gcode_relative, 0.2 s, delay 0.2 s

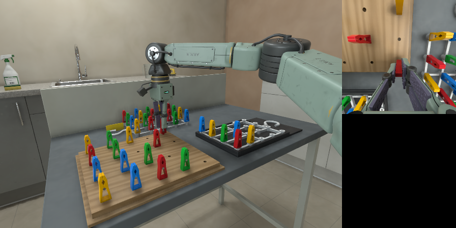R 794 184 66, 1 0 -100, 92 39 0, 12. Camera 146 228 281, 96 -11 -27, -13 -99 -4

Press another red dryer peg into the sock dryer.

G91 G1 X-5.0 Y-30.7 Z32.2 A0.0 B0.0 C0.0 S7.3
